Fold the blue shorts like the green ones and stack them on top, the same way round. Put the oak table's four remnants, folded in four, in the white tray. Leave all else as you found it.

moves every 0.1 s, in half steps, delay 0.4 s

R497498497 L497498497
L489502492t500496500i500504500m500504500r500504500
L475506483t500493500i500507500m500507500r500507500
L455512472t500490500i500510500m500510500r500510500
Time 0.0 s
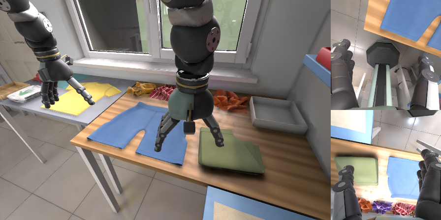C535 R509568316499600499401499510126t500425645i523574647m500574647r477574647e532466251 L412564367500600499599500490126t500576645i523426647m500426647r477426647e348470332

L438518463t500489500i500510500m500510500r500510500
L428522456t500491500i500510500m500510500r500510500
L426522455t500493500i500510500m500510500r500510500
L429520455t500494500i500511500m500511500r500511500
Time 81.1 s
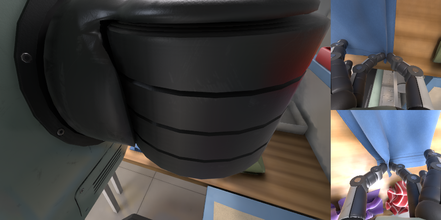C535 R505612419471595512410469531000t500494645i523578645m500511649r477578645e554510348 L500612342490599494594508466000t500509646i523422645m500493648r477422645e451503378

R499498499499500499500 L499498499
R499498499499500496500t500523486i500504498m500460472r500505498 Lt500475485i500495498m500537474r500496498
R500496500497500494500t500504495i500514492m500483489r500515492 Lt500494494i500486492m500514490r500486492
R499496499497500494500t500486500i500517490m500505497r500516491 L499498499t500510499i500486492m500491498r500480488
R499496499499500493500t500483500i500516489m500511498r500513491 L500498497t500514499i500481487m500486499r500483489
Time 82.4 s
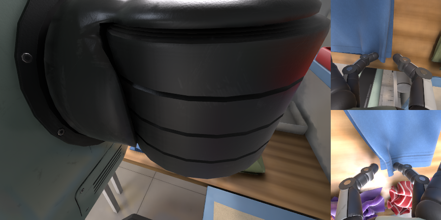C535 R506611418480598508408479532029t500476645i523603629m500522647r477602630e550508351 L501611342490599494594507466027t500523645i523399630m500478646r477398629e452503377

hold
hold
hold
R497482497t500497500m500504500 L497480500t500504500m500496500
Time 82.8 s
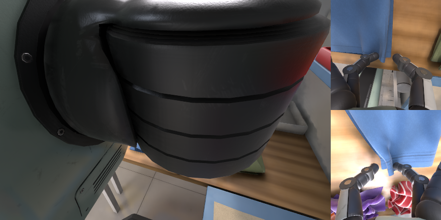C535 R506611418483598506407482533027t500477645i523603629m500522647r477603629e548507352 L501611342490599494594507466026t500523645i523398629m500479646r477397629e452503377

R497464497t500493500m500507500e497472500 L496462499t500508500m500492500
R497448497500500497500t500490500m500510500e499464499 L497448497501500499500t500511500m500489500
R494440497t500488500m500511500 L496444499t500512500m500488500
R487440501501500493500t500489500m500510500 L490448504503500497500t500511500m500490500
R477444506501500490500 L484454510503500494500t500507500
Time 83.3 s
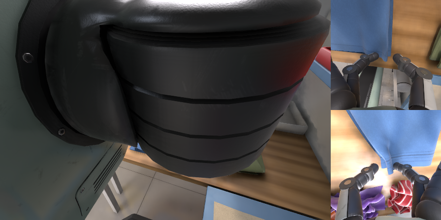C535 R506609418483598506407482533030t500475645i523603629m500523647r477603629e548506352 L501608342490599494594507466030t500524645i523398629m500477646r477397629e452502377

R459450510500500489500 L475460517503500494500
R448452516500502489500 L468462524503500494500
R436456519500502489500 L462466530503500494500
R428462521500500489500 L455472534503500494500
